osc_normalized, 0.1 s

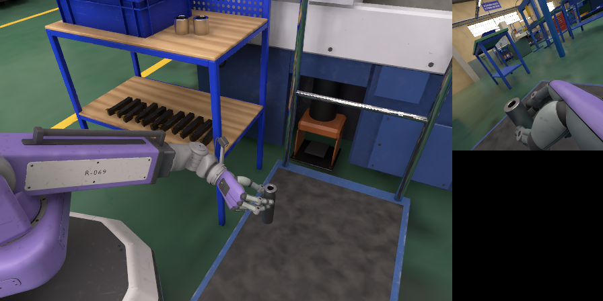R 624 12 357, 89 -24 -39, -26 -97 1, 24, tips 15 28 122, 23 67 123, 6 67 122, -8 28 64, -17 31 57. Camera 356 -547 1004, 22 76 -62, 96 -29 -3

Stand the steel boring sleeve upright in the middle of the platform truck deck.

[0.109, -0.094, -0.041, 0.004, -0.004, 0.039, 0.80, 0.000, 0.000, 0.000, 0.000, 0.000, 0.000, 0.000, 0.000, 0.000, 0.000, 0.000, 0.000, 0.000, 0.000, 0.000]
